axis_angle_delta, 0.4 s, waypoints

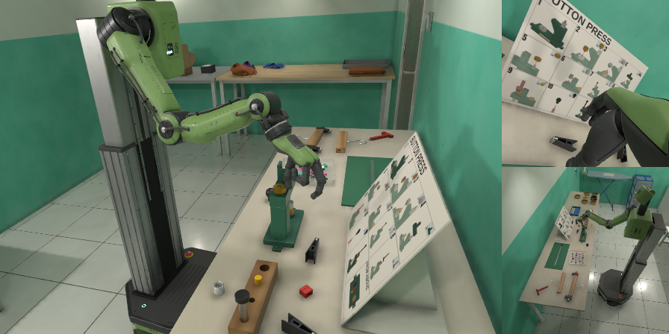R 655 -292 166, -1 -7 -100, 96 -28 1, 62, tips 18 8 125, 24 84 125, 6 84 125, -10 41 66. Base. Camera 856 -1041 574, -37 83 -41, 92 38 -6

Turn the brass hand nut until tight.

position: -2.9 -2.1 -0.4; rotation: -0.19 0.26 -0.95 3.2; gripper: 7.0; thumb: -1.2 -0.9 -0.4; index: 0.0 0.0 0.0; middle: 0.0 0.0 0.0; ring: 0.0 0.0 0.0
base: 0.0 0.0 -0.2
